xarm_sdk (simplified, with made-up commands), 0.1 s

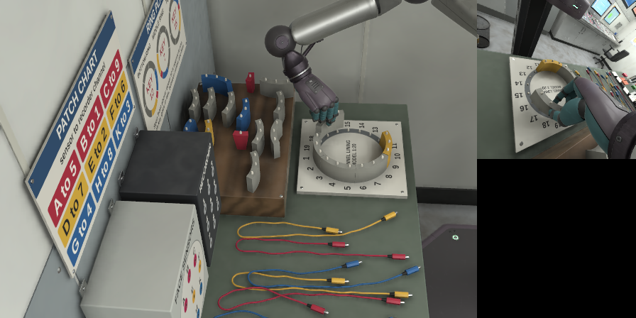R 517 -74 10, -7 -4 -100, -78 63 3, 4, tips 16 33 124, 16 59 125, 7 46 63, -10 43 56, -22 42 51. Base. Camera 522 1101 1064, 13 -69 -71, -99 -12 -7
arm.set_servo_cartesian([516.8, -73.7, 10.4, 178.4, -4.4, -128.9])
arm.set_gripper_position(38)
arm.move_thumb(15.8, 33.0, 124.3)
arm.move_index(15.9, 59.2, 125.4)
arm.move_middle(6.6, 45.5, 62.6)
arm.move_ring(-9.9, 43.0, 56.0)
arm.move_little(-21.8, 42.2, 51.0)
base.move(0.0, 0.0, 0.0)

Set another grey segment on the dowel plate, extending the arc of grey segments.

arm.set_servo_cartesian([517.3, -73.5, -6.2, 178.5, -4.3, -129.0])
arm.set_gripper_position(0)
arm.move_thumb(16.5, 44.0, 120.7)
arm.move_index(17.2, 48.9, 121.8)
arm.move_middle(6.6, 45.1, 62.8)
arm.move_ring(-10.0, 43.2, 55.7)
arm.move_little(-21.2, 41.8, 51.1)
base.move(0.1, 0.1, 0.0)
